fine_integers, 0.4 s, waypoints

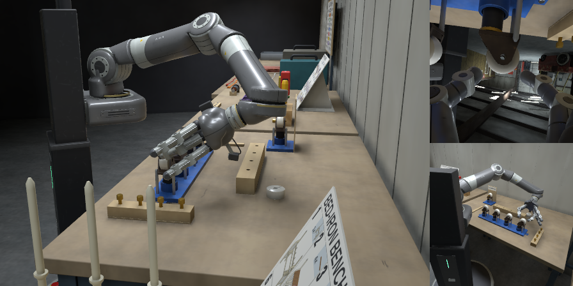R 113 -503 133, -75 49 -46, -52 -85 -6, 56, tips 0 -41 176, 30 124 157, 0 39 178, -30 124 157. Base. Camera -207 -1558 443, 37 89 -26, 92 -39 -1
11270,-50263,13313,-23529,6125,14081,5635,0,-4086,17618,3034,12446,15719,0,3880,17808,-3034,12407,15747,0,0,0

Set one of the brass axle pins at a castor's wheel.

11270,-50263,17113,-23493,6129,14099,5617,0,-4171,17531,3034,12450,15717,0,3867,17816,-3034,12482,15739,22,-2,4
